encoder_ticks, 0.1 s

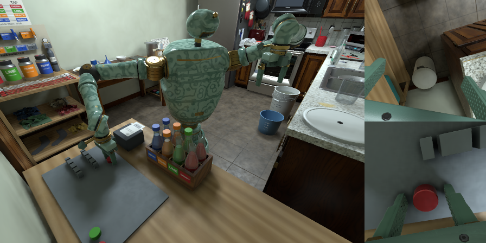R joints 80 98 -97 107 -117 76 47, 321 -536 21, 0 0 -100, -85 -53 0, 54. L joints 135 44 -97 106 163 -124 106, 427 199 349, 0 0 -100, 0 100 0, 110. Torso joints 295. Base. Camera 979 -406 615, -79 28 -55, 33 94 0
2954,3163,948,3269,721,2914,2581,54,3583,2551,940,3258,3902,637,3258,110,295,0,0,2048

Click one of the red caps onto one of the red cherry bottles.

2954,3164,948,3269,720,2914,2580,54,3583,2551,940,3258,3902,637,3258,110,295,0,0,2048
